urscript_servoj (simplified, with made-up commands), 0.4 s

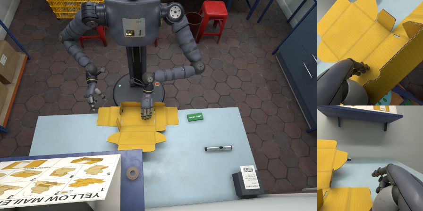R joints -24 44 -14 130 -29 -37 102, 449 -235 67, 61 40 -69, 78 -45 43, 71, tips 15 -12 123, 16 105 124, 6 44 74, -10 40 66, -21 39 59. L joints 49 30 -80 114 15 -80 69, 476 38 13, 7 4 -100, -97 22 -6, 96, tips 15 16 120, 21 -106 124, 4 -107 125, -13 -107 122, -28 -104 102. Torso joints 690. Base. Camera 984 15 1071, -45 9 -89, 9 99 6
right: servoj([-0.4108, 0.7645, -0.2503, 2.2718, -0.4995, -0.6461, 1.7853])
right: rq_move(66)
right: set_thumb([0.015, -0.012, 0.123])
right: set_index([0.016, 0.105, 0.124])
right: set_middle([0.006, 0.044, 0.074])
right: set_ring([-0.010, 0.040, 0.066])
right: set_little([-0.021, 0.039, 0.059])
left: servoj([0.8521, 0.5154, -1.4013, 1.9814, 0.2548, -1.3988, 1.1999])
left: rq_move(0)
left: set_thumb([0.015, 0.016, 0.120])
left: set_index([0.021, -0.106, 0.124])
left: set_middle([0.004, -0.107, 0.125])
left: set_ring([-0.013, -0.107, 0.122])
left: set_little([-0.028, -0.104, 0.102])
set_torso([0.690])
set_base([0.000, 0.000, 0.0000])

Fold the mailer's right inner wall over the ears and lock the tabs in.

right: servoj([-0.4416, 0.7106, -0.2266, 2.2605, -0.5490, -0.6383, 1.8084])
right: set_index([0.016, 0.104, 0.124])
left: servoj([0.8493, 0.5106, -1.4036, 1.9502, 0.3064, -1.3932, 1.1810])
left: rq_move(10)
left: set_thumb([0.015, 0.016, 0.121])
left: set_middle([0.005, -0.091, 0.128])
set_base([0.000, 0.000, -0.0001])
